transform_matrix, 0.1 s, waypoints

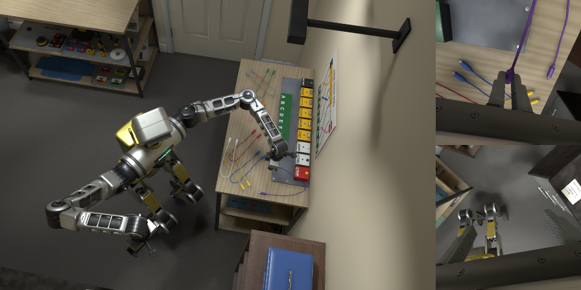R 339 -318 335, 0 0 -100, 0 -100 0, 110. L 472 374 107, -2 -1 -100, 45 -89 0, 11. Base. Camera 718 -395 1634, -30 39 -87, 76 65 3
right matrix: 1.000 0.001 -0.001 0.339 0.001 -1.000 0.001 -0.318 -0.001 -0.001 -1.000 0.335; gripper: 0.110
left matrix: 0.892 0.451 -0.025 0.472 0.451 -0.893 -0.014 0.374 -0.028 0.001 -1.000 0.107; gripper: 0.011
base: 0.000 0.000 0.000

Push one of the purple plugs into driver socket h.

right matrix: 1.000 0.001 0.000 0.339 0.001 -1.000 0.001 -0.318 0.000 -0.001 -1.000 0.335
left matrix: 0.866 0.418 0.274 0.452 0.400 -0.909 0.120 0.439 0.299 0.006 -0.954 0.123; gripper: 0.000
